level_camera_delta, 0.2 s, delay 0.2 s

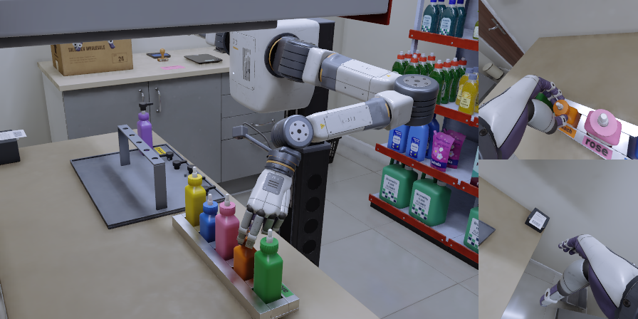R -498 315 1735, 0 100 0, -90 0 -43, 96, tips 15 -12 123, 21 106 124, 4 106 125, -13 107 122, -28 104 102. L 26 524 848, -25 97 5, 21 0 98, 24, tips 15 -28 124, 24 -67 125, 6 -66 125, -10 -43 56, -22 -42 51. Base. Camera 640, 1 39 92, 100 -1 0

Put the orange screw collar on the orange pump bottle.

R500500500t500500500 L500500500500500500510t500506500i500494500m500494500r500500501l501501501 B500500500
